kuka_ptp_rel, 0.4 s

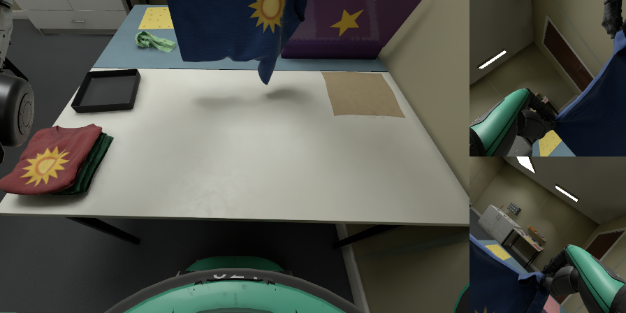R joints 115 33 -85 66 73 -41 26, 737 -120 1285, 56 19 -81, 77 26 59, 0, tips 14 39 124, 21 52 126, 4 51 125, -12 47 122, -28 49 109. L joints 79 24 -26 73 44 -60 3, 735 172 1237, 56 -19 -81, -76 26 -59, 0, tips 16 -38 125, 22 -49 125, 8 -47 126, -13 -47 122, -27 -49 110. Torso joints 258. Base. Head 0 51. Camera 121 0 1298, 54 0 -84, 0 -100 0

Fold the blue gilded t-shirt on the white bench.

R: PTP_REL {A1 -0.92, A2 -3.88, A3 -2.24, A4 -7.23, A5 0.53, A6 5.86, A7 -1.46}
L: PTP_REL {A1 1.39, A2 -2.69, A3 -0.22, A4 -7.61, A5 -0.29, A6 6.80, A7 -3.36}
SET_torso({t1 -0.9})
